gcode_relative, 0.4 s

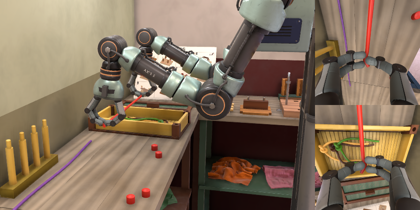R 526 -191 932, 13 2 -99, 99 0 13, 0, tips 0 -14 129, 12 3 131, -12 3 131. L 523 194 931, 14 -1 -99, -99 -1 -14, 0, tips 0 4 129, 12 -11 131, -12 -13 129. Base. Camera 129 1196 1278, 22 -94 -26, -97 -23 0

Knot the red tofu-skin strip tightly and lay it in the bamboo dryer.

T1 G91 G1 X0.4 Y0.0 Z-0.2
T2 G91 G1 X0.4 Y0.0 Z-0.2
M100 (base) -9.6 -110.9 0.2
